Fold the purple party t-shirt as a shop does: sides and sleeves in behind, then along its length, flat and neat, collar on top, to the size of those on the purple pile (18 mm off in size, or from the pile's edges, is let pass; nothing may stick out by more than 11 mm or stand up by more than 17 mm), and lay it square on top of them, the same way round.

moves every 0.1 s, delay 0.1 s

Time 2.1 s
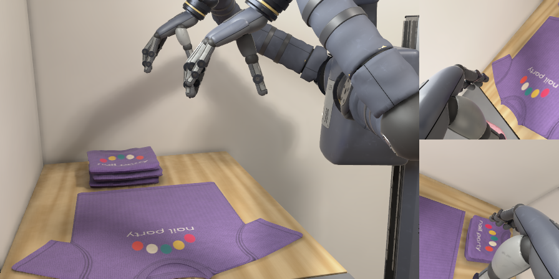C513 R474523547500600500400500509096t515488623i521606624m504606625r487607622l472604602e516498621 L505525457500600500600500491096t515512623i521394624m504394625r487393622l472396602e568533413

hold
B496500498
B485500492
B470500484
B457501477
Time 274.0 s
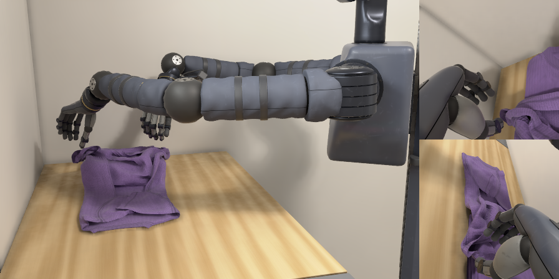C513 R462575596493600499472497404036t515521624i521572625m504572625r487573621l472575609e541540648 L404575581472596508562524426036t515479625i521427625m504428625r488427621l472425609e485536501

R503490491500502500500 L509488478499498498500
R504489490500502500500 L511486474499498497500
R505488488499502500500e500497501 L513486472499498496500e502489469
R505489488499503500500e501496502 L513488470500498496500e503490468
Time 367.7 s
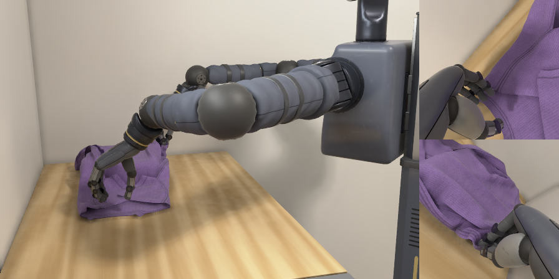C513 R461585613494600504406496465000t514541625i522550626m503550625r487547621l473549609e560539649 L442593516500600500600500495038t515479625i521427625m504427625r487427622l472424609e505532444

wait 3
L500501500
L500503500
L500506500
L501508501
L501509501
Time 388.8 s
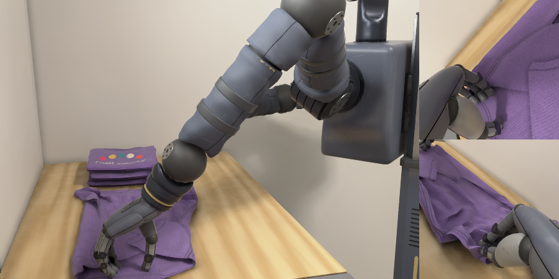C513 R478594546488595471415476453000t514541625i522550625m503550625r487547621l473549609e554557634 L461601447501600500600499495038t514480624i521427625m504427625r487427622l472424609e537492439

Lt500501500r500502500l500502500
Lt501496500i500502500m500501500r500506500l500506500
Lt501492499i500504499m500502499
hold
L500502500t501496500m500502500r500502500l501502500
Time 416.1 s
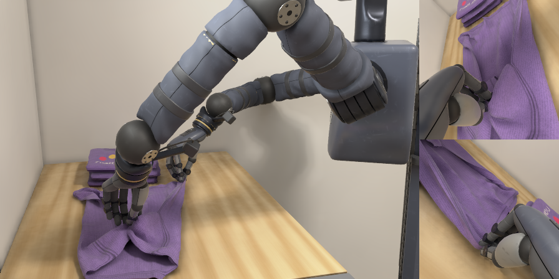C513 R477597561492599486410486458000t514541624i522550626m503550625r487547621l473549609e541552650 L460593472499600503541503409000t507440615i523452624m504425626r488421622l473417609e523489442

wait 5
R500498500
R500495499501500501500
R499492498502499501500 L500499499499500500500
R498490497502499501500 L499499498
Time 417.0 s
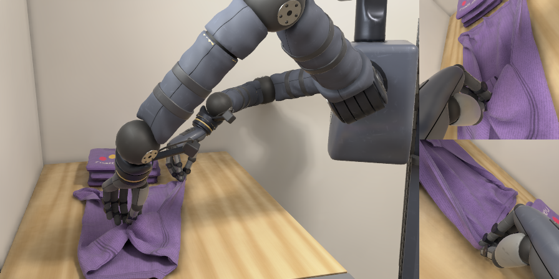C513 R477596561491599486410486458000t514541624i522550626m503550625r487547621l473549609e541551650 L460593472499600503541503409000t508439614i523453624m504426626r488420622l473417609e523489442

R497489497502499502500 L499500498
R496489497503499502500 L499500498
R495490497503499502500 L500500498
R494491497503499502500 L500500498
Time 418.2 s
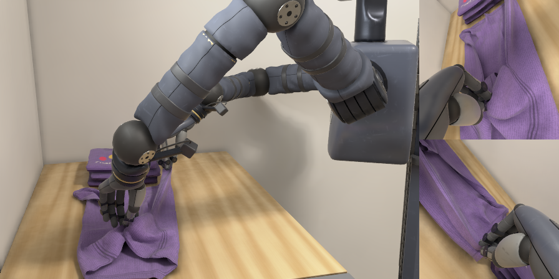C513 R468587556484599496415484450000t514542624i522550626m503550625r487547621l473549609e534544642 L459593469499600502542502409000t508438614i522453624m504426626r488420622l473417609e522490442

R488498496503498502500 L499499498
R488499496503498502500 L499500498
R489501497502498502500 L499500499
R489502497502498502500 L500500499
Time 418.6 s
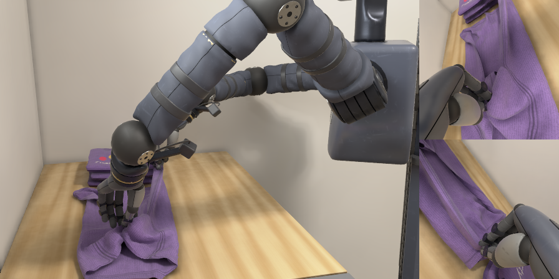C513 R462586555481598500417484446000t514542624i522550626m503550625r487547621l473549609e532543638 L459593468499600502542502409000t508438614i522453624m504426626r488420622l473417609e522490442

R489503497503497502500e495496491 L500500498
R489504496503497501500e494495489 L499500498
R489506497503498501500 L499501498
R489506497503498501500 L499501498
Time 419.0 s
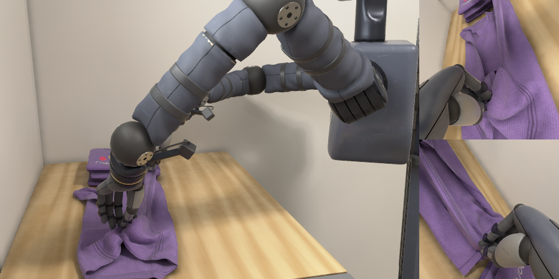C513 R457587553479598503420484442000t514542624i522550626m503550625r487547621l473549609e530542634 L459593467499600502542502409000t508438614i522453624m504426626r488420622l473417609e522490442

R490507497502498501500 L500500498
R491507498502498501500 L500500498
R492508498503498501500 L500501498
R493508498503498501500 L499501498
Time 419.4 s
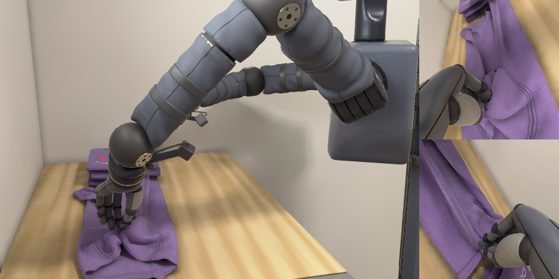C513 R453590552478597506422485439000t513542624i522550626m503550625r487547621l473549609e528542630 L458593466499600502542502409000t508438614i522453624m504426626r488420622l473417609e522491442

R494509497502498500500 L499501498
R495508498 L500501498
R496506499501499500500 L500501499
R498503500
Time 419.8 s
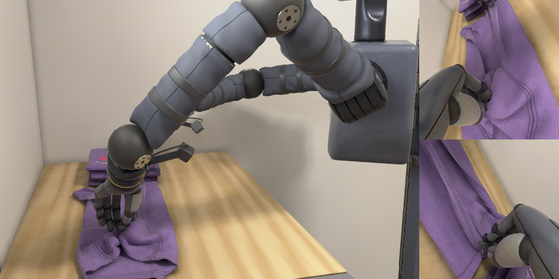C513 R450594551477597508423487437000t513542624i522550626m503550625r487547621l473549609e527544627 L458594466499600502542502409000t508438614i522453624m504426626r488420622l473417609e522492441

L500500500
hold
R500500500
hold
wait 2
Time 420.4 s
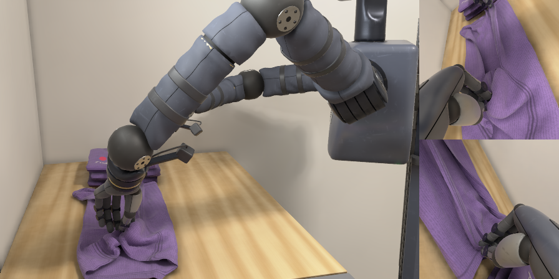C513 R449595551477597509424488436000t513542624i522550626m503550625r487547621l473549609e527544626 L458594465499600502542502409000t508438614i522453624m504426626r488420622l473417609e522492441

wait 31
L501499501
L502499502
L503499503
L505498505
L505498506
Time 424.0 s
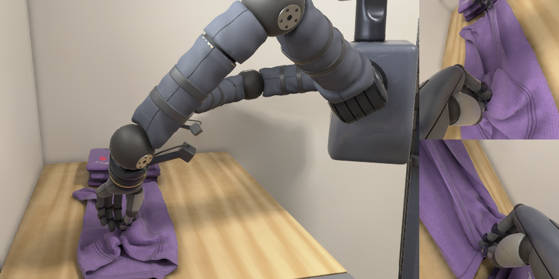C513 R449595551477597509424488436000t513542624i522550626m503550625r487547621l473549609e527544626 L459594466499600502542502409000t508438614i522453624m504426626r488420622l473417609e522491441

L505498506501501499500
L505498506
L505498505
L504498503
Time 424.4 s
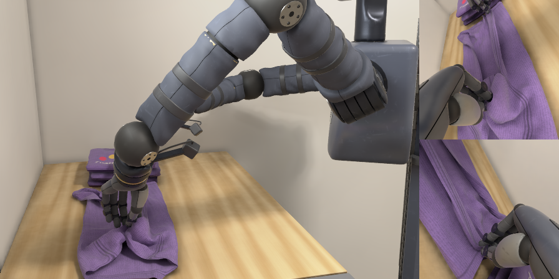C513 R449595551477597509424488436000t513542624i522550626m503550625r487547621l473549609e527544626 L461593469500600503541503409000t508438614i522454623m504426626r488420622l473417609e523490442

L502499502
hold
hold
hold
Lt510532510i499482502m500508500r499512500l499512501
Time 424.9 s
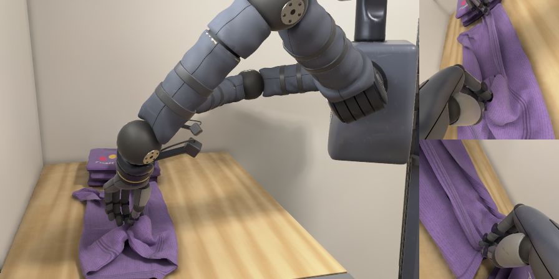C513 R449595551477597509424488436000t513542624i522550626m503550625r487547621l473549609e527544626 L462593470500600503541503409000t508438614i522454623m504426626r488420622l473417609e524489442

Lt513553510i497464501m500499500r500505500l500505500
L501500500t516559509i496458500m500496500r500501500l500501500
hold
Lt498504499i500498500
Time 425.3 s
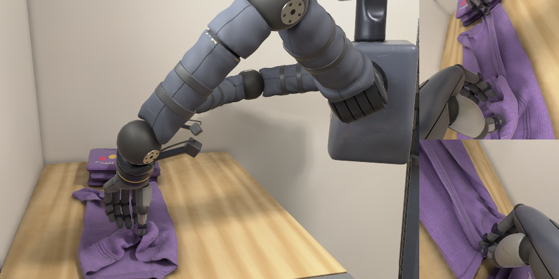C513 R449595551477597509424488436000t513542624i522550626m503550625r487547621l473549609e527544626 L462593470500600503541503409044t519483625i520422625m504426626r488425622l472423609e524489442

Lt494487500i502505502m500502499r500503500l500503500
Lt495475498i502511501m500506498
Lt499470494i501514499m500508498
Lt501475494i500514499m500508499r500503500l500503500
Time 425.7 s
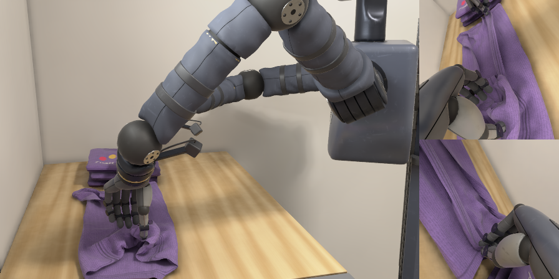C513 R449595551477597509424488436000t513542624i522550626m503550625r487547621l473549609e527544626 L462593470500600503541503409042t516481624i520421625m504427625r488427622l472424609e524489442

Lt500490498i500508499r500505500l500505500
Lt498521505i501493502m500492502r500495500l501496500
Li501490502
Lm500492501
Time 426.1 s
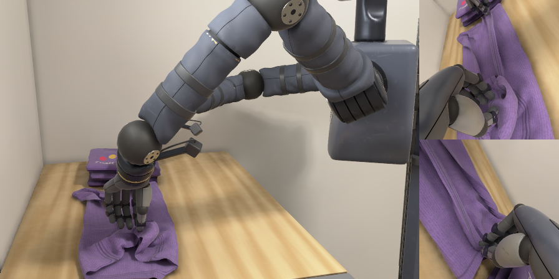C513 R449595551477597509424488436000t513542624i522550626m503550625r487547621l473549609e527544626 L462593470500600503541503409018t516465621i521431624m504432624r488429622l472427610e524489442

Li500498500
hold
hold
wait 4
L499497500
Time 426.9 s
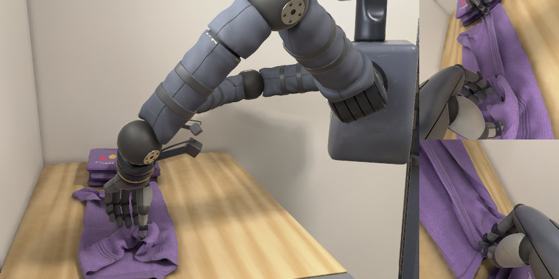C513 R449595551477597509424488436000t513542624i522550626m503550625r487547621l473549609e527544626 L462593470500600503541503409043t515482624i521424626m504424625r488423622l473422609e524489442

L498495500
L497491500
L497489499
L496487499
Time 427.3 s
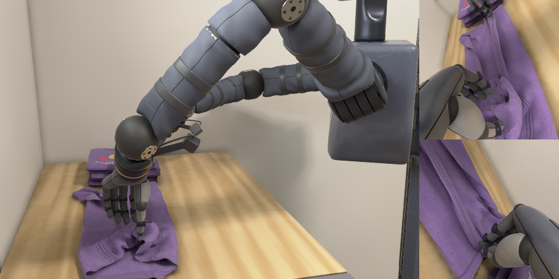C513 R449595551477597509424488436000t513542624i522550626m503550625r487547621l473549609e527544626 L461590470500600503541503409043t515482624i521424626m504424625r488423622l473422609e524488442

L495485499
L495484499500500501500
L495485499
L495487499
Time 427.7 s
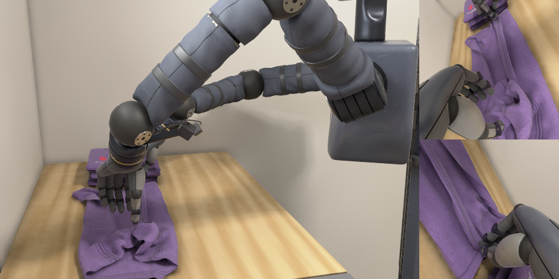C513 R449595551477597509424488436000t513542624i522550626m503550625r487547621l473549609e527544626 L459584469499600503541503409043t515482624i521424626m504424625r488423622l473422609e525485444

L496489499
L497492499
L498494499
hold
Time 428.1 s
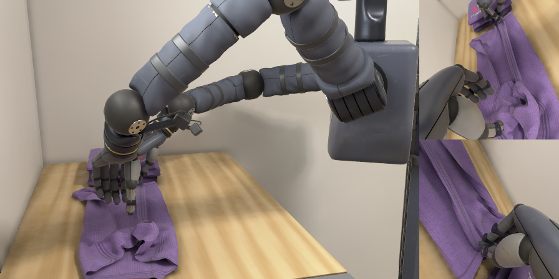C513 R449595551477597509424488436000t513542624i522550626m503550625r487547621l473549609e527544626 L457579468499600503541503409043t515482624i521424626m504424625r488423622l473422609e526483445

hold
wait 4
L501501500499500500500
L502504500
L503506500500501500500
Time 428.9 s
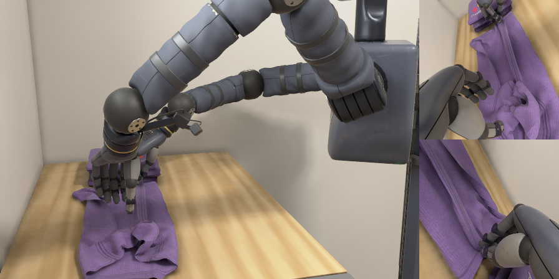C513 R449595551477597509424488436000t513542624i522550626m503550625r487547621l473549609e527544626 L457579468499600502541502409043t515482624i521424626m504424625r488423622l473422609e526483446

L504508500500502500500
L504511500500503500500
L505512500499503500500
L504512499499503500500
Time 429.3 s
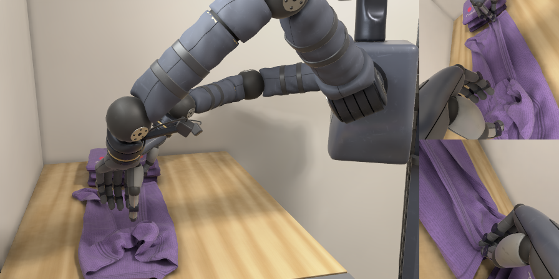C513 R449595551477597509424488436000t513542624i522550626m503550625r487547621l473549609e527544626 L459583468499600502538502407043t515482624i521424626m504424625r488423622l473422609e525485444

L503512500500503500500
L502513500500503500500
L502513499500503500500
L502513500
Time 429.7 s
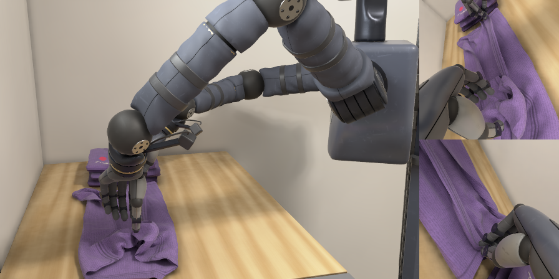C513 R449595551477597509424488436000t513542624i522550626m503550625r487547621l473549609e527544626 L460589468500600501534501406043t515482624i521424626m504424625r488423622l473422609e523488443

L502513501500502500500
L501511501
L500509500500501500500
L500507500500501500500
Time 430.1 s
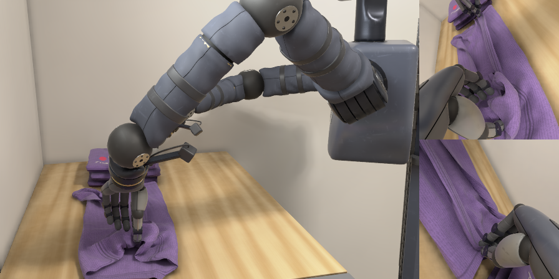C513 R449595551477597509424488436000t513542624i522550626m503550625r487547621l473549609e527544626 L460594468500600501531501405043t515482624i521424626m504424625r488423622l473422609e521492442

L501505500
hold
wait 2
Lt500494500i500506500m500505500r500506500l500503500
L500500501
